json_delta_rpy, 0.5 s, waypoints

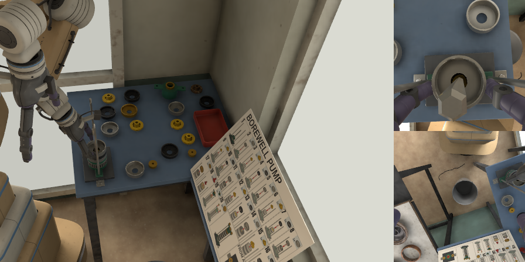R 339 -67 443, 0 0 -100, 0 100 0, 126, tips 0 -74 146, 0 74 147. L 342 168 90, 36 15 -92, 38 -93 0, 51, tips 0 34 146, 0 -34 146. Base. Camera 649 -576 1080, -1 67 -75, 98 14 11

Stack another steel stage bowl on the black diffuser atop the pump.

{"right": {"position": {"x": 0.0, "y": 0.1, "z": 0.0}, "rotation": {"roll": 0.0, "pitch": -0.1, "yaw": 0.0}}, "left": {"position": {"x": -3.0, "y": -0.9, "z": 1.1}, "rotation": {"roll": 0.0, "pitch": 0.1, "yaw": -0.1}, "grip": 0.44, "thumb": {"thumb_x": 0.0, "thumb_y": 2.4, "thumb_z": 0.3}, "index": {"index_x": 0.0, "index_y": -2.2, "index_z": 0.1}}}
